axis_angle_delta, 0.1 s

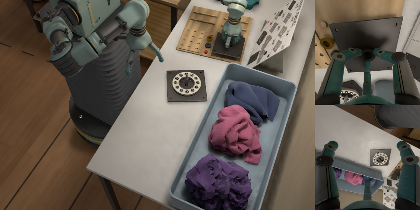R 445 -180 1116, 0 0 -100, 0 100 0, 142, tips 0 -82 147, 71 41 147, -71 41 147. L 624 346 837, 0 0 -100, 77 64 0, 29, tips 0 25 146, 19 -12 146, -17 -11 146. Base. Camera 987 -871 2110, -31 46 -83, 84 54 -2

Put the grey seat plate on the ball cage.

right position: -0.2 -0.1 0.1; rotation: 0.56 -0.83 0.00 0.2
left position: -2.2 -3.6 4.5; rotation: -0.02 0.02 1.00 3.0; gripper: 1.4; thumb: 0.0 -3.0 -1.6; index: -3.4 2.2 -2.6; middle: 3.2 2.0 -2.5
base: 0.0 0.0 0.0
